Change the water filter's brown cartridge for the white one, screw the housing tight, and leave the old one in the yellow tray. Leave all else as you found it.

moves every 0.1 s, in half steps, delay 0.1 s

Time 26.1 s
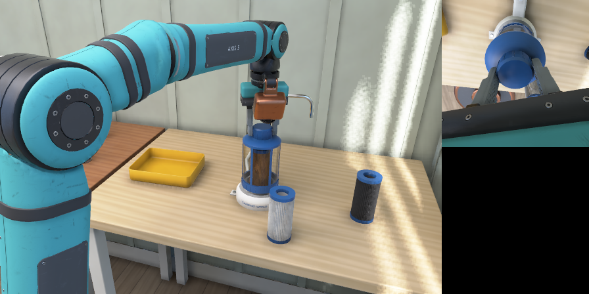C526 R526593461500600500600500505051

R498498498500434500490
R498498500500396500500
R498498500500374500500
R498498499500366500500
R498498499500362500500
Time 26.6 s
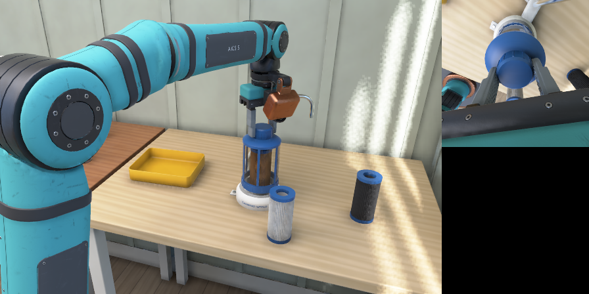C526 R526593461500600500587500550051

R498498499500362500500
R499496498500362500500
R499496498500362500500
R498496499500362500500
R498496498500364500500
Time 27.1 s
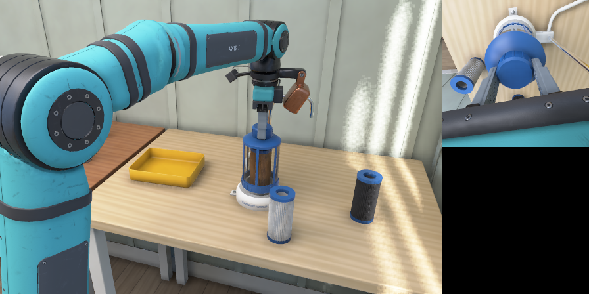C526 R526593461500600500506500600051

R498496498500364500500
R499496497500364500500
R498496496500364500500
R497496497500364500500
R498496497500362500500
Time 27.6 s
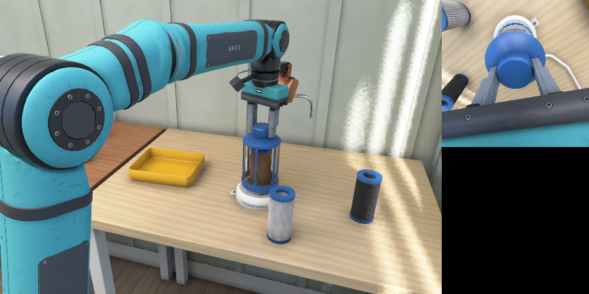C526 R526592461500600500421500561051

R498496496500362500500
R499496496500364500500
R500494496500364500500
R498494498500364500500
R499492497500364500500
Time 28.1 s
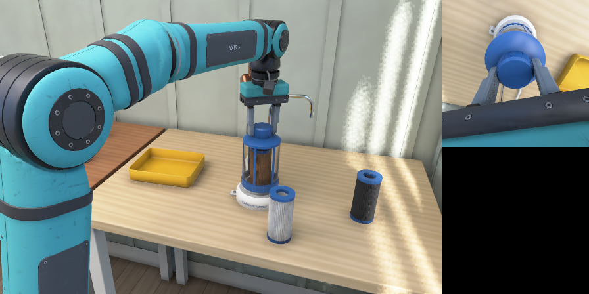C526 R526592461500600500405500468051

R499492497500364500500
R500490497500364500500
R500490497500362500500
R499492498500386500500
R499494498500428500500
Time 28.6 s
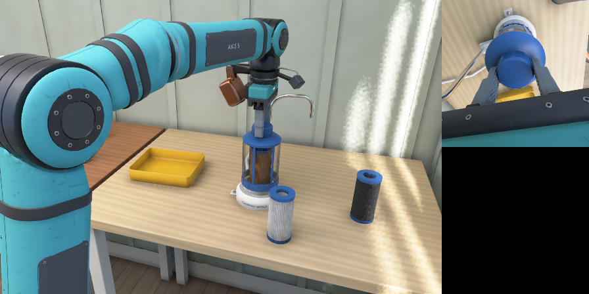C526 R526591461500600500475500403051

hold
hold
hold
hold
R500474498
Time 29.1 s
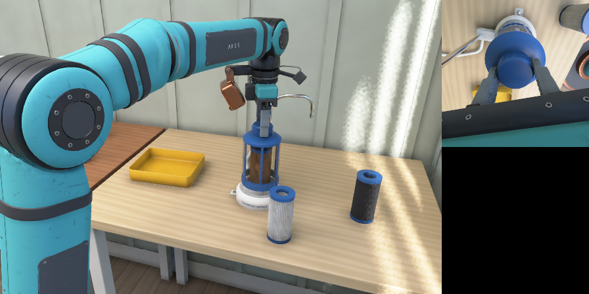C526 R526591461500600500506500400051

R500448498
R500414498
R498388498
R498374498
R496372498500502500500
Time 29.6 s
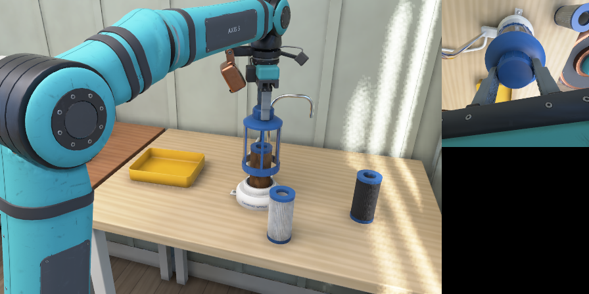C526 R526577461500600500506500400051

R488390491500504500500
R475412483
R446436465502506500500
R418456450502506500500
R394474438500508500500
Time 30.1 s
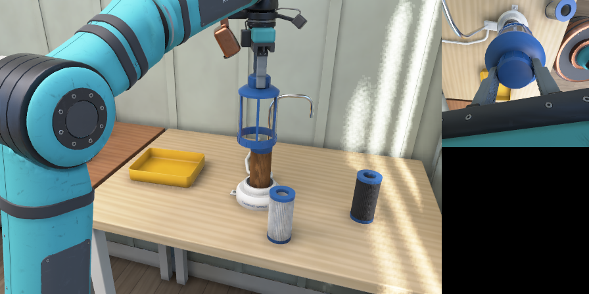C526 R523559459500600500504500400051

R388492433500506500500
R393516436500506500500
R404540444500506500500
R422572454500508502500
R438598463500508502500
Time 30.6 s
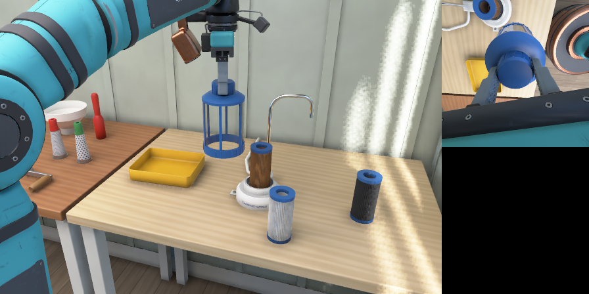C526 R499561446501600500498500400051

R457616473500508502500
R469624481500506500500
R481628487500508500500
R489628491
R494614494500506500500
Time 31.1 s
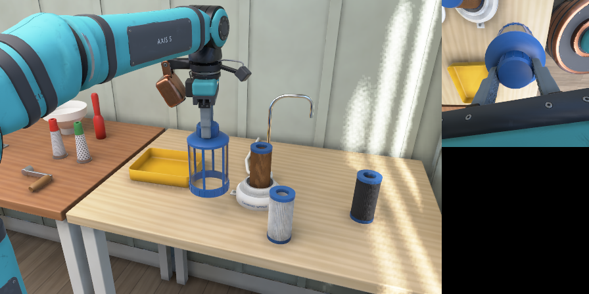C526 R492586441500600500492500400051

R496594496
R498566496
R500544496
R500524498
hold
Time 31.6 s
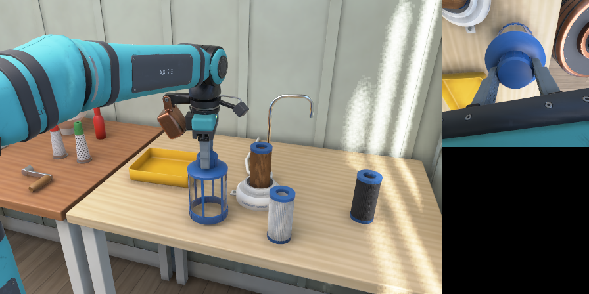C526 R491603441500600500491500400051

hold
hold
hold
R500498498500500500525
hold
hold
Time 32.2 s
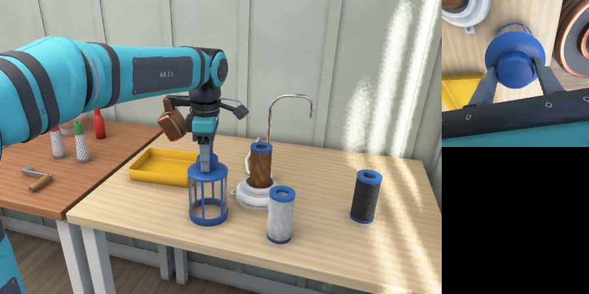C526 R491604441500600500491500400068

hold
R498484498
R498458498
R506436501502502500500
R519432508502504500500
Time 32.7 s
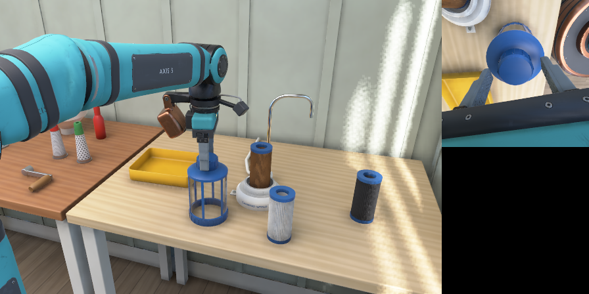C526 R491601441500600500491500400076

R542444522500506500500
R570462539500508500500
R592480552500510500500
R606494560500512500500
R611506561500512500500
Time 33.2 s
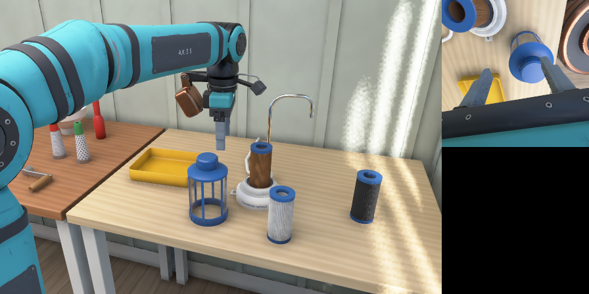C526 R503592448500600500485500401076

R613514561500512500500
R601526554500510498500
R579540542500510498500
R550554526
R525568513
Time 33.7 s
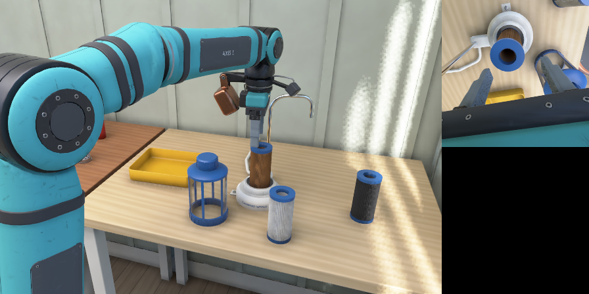C526 R524597460499600500478499403076

R511568504502502500500
R504560499502502500500
R500542500
R500522498
hold
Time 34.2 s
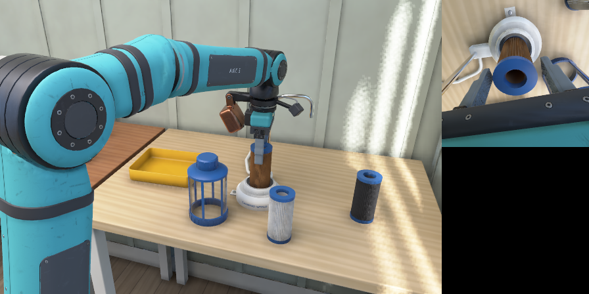C526 R526609461500600500476500403076

hold
hold
R500498498500500500460
R500498498500500500460
R500496498500500500460
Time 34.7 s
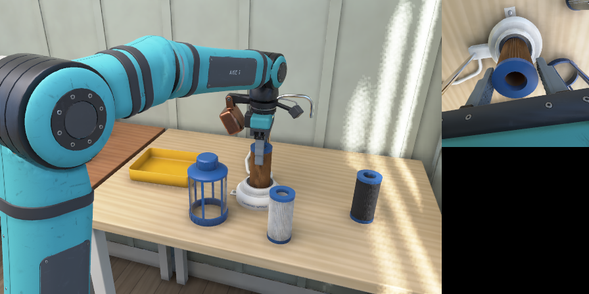C526 R526610461500600500476500403057

R500496498500500500490
R498492499500500500490
R498472499500500500490
R498450499
R494432501
R485428506
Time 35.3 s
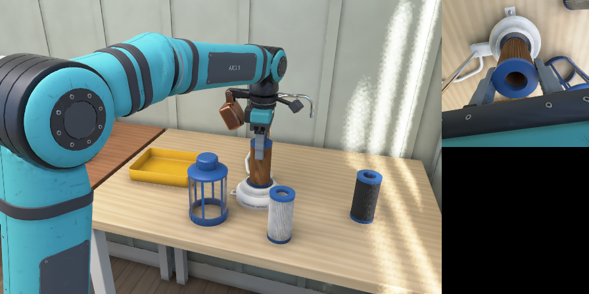C526 R526605461500600500476500403057

R458440521
R430460534
R405482548
R390496556
R383506560
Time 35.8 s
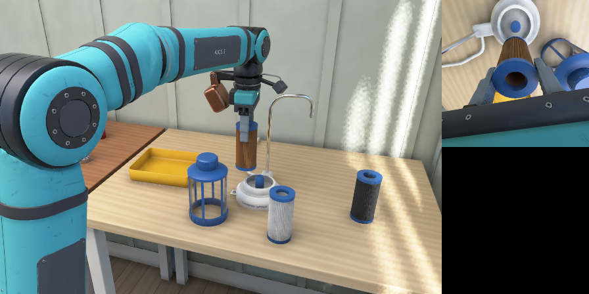C526 R514597467500600500476500403057

R379512561
R379514561
R379514561
R379514561
R379514561
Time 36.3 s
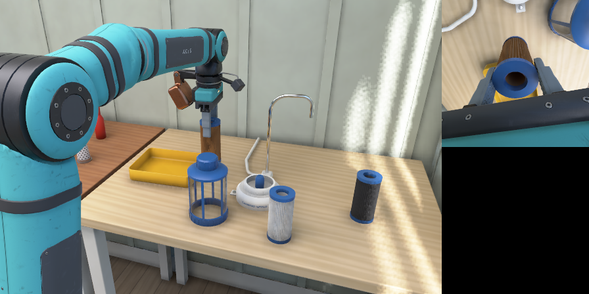C526 R490599480500600499476500403057

R381514560
R383512560
R398510552
R415510541
R447506526
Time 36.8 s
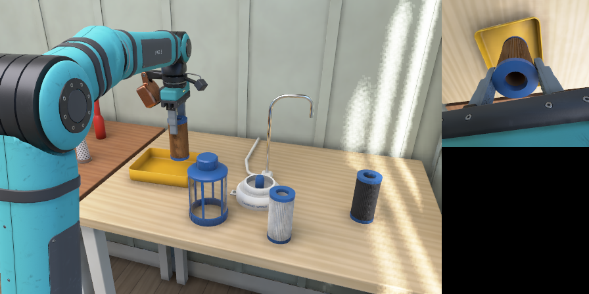C526 R466603493500600499476500403057

R472500511
hold
hold
hold
hold
R501526498
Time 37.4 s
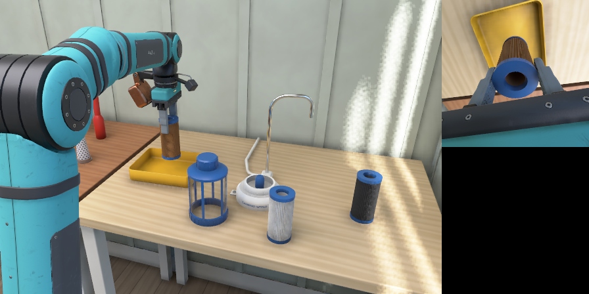C526 R461603495500600500476500403057

R501552498
R501570498
R500566498
R500552498
R500538498
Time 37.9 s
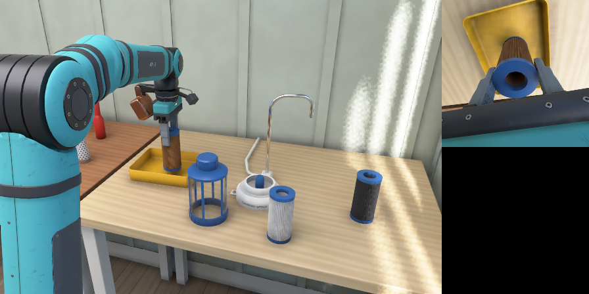C526 R461614495500600500476500403057

hold
hold
hold
R499500496500500498519
hold
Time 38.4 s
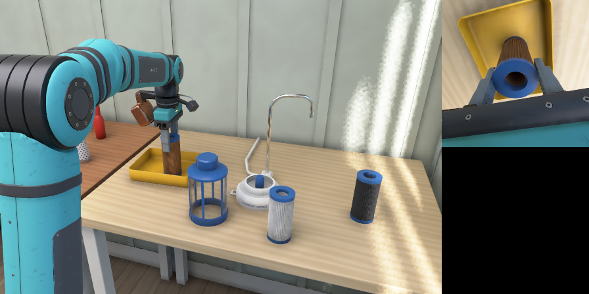C526 R461618495500600500476500403057

hold
R501498498
R501492498
R501466498
R501438498
R506420492
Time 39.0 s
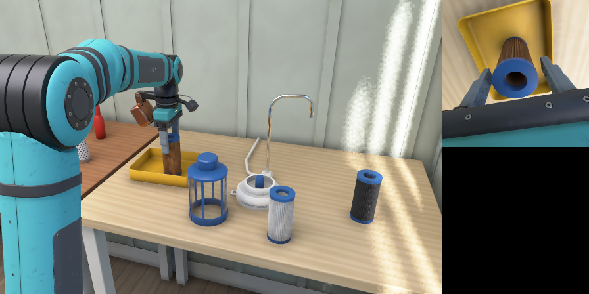C526 R461617495500600499476500403076

R517420486
R542434469
R568452450
R593470434
R605482425
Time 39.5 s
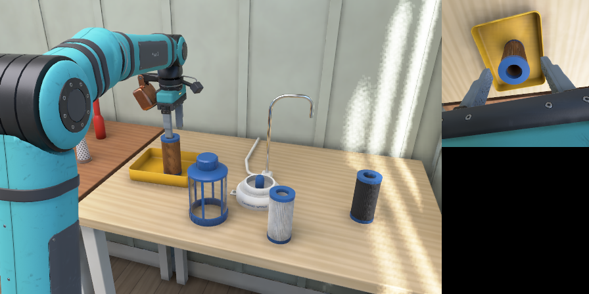C526 R467604492500600500476500403076

R611492423
R612496421500500500500
R611498417
R609498414
R603496409
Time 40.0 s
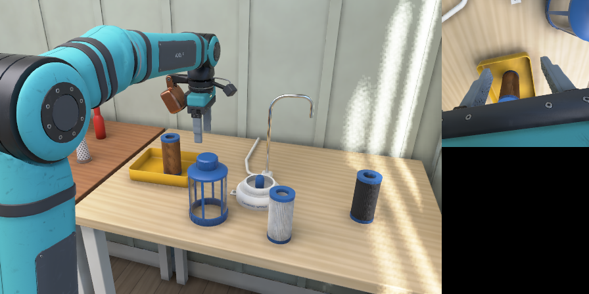C526 R489602476500600500476500403076

R600496403
R595498399
R589498394
R582500389
R579498386
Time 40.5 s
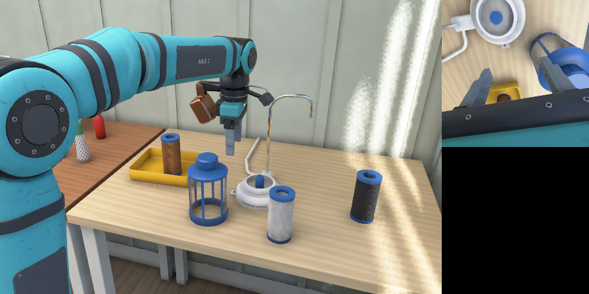C526 R510602457499600500476500403076

R574498383
R572498383
R570500382
R567504387
R557514404
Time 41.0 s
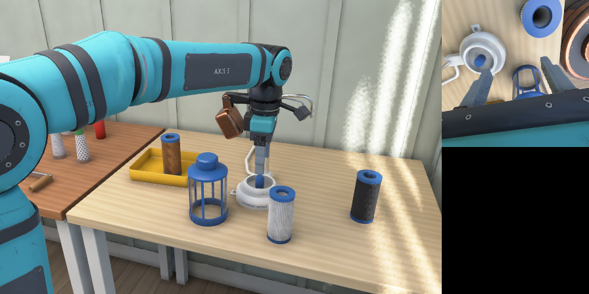C526 R525602433500600500476500403076

R544522427
R526518456
R511510477
R502502491
hold
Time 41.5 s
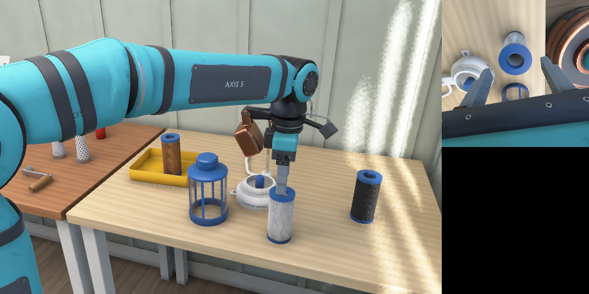C526 R534605419500600500476500403076

hold
hold
R500522500
R498544500
R498562500
R498562500
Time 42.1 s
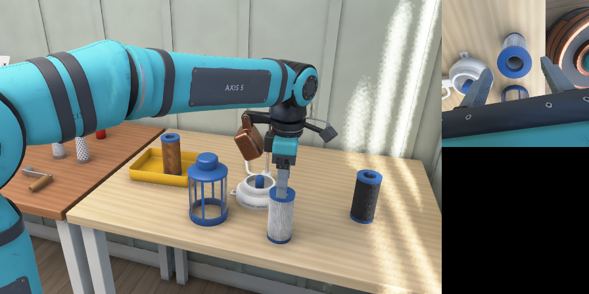C526 R534608419500600500476500403076

R498552499
R500538500
R498522499
hold
R500502498
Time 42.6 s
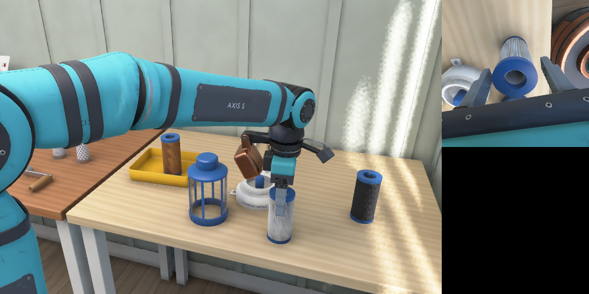C526 R534619419500600500476500403076

hold
hold
R498498499500500500460
R498498499500500500460
R498498499500500500460
R500498500500500500460
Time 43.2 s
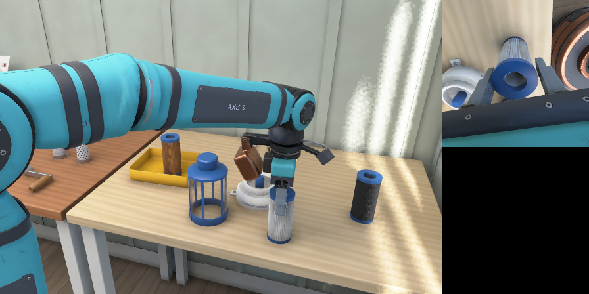C526 R534619419500600500476500403056

R500498500500500500490
R500498500502500500490
R498484499502500500490
R498462499
R496432507
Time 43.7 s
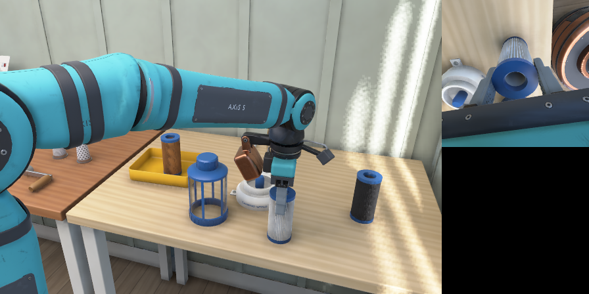C526 R534619420500600500476500403056

R495408522
R491402546
R485414572
R479440598
R475466617
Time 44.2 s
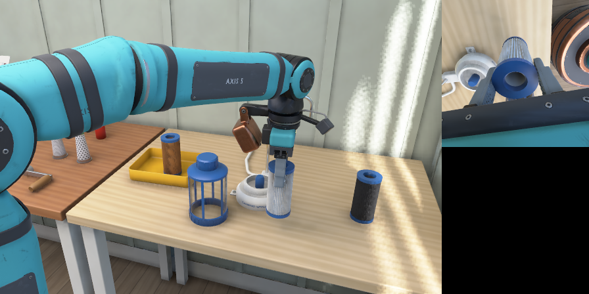C526 R533603426500600500476500403056

R473484626
R472492630
R474496620
R478498604
R483498574
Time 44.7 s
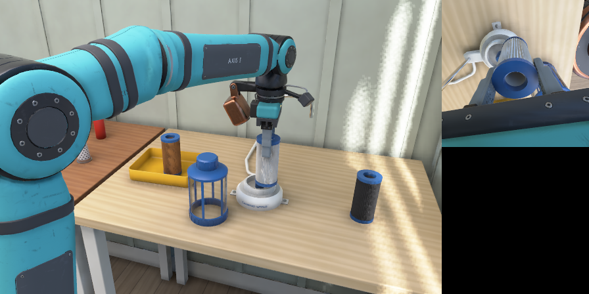C526 R528599451500600500476500403056

R490498542
hold
hold
hold
R501516498
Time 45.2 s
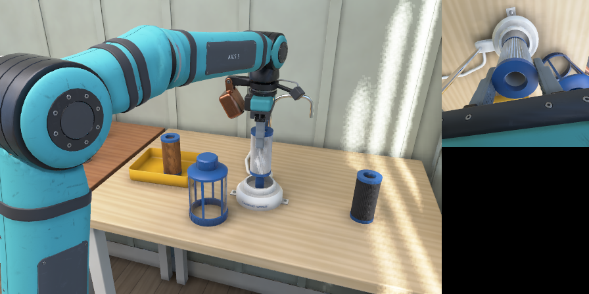C526 R526599461500600500476500403056

R501532498
R500546498
R500548498
R500544498
R500538498
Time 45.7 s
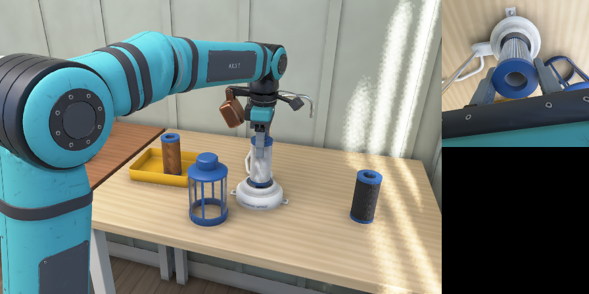C526 R526606461500600500476500403056

R500524498
hold
hold
hold
R500498498
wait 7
R500498498500500500516
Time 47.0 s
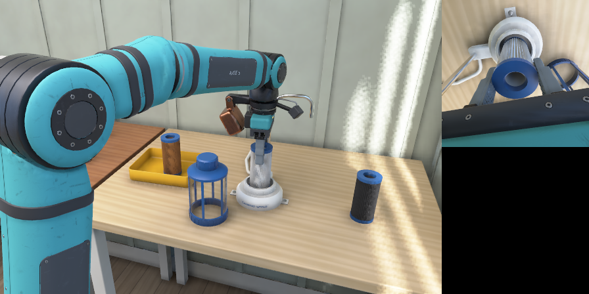C526 R526610461500600500476500403056

hold
hold
hold
R500490498
R500466498
R498438499
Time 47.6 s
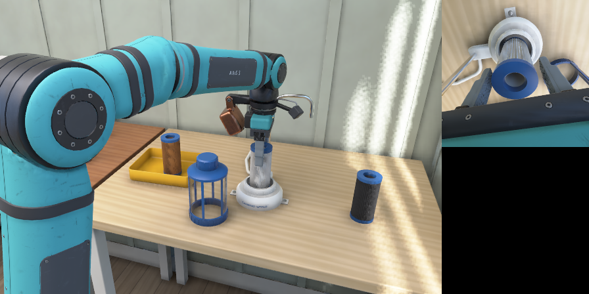C526 R526610461500600500476500403072

R492422494500498500500
R480422486500496500500
R454436472500492500500
R426452456500490500500
R401470444500488500500
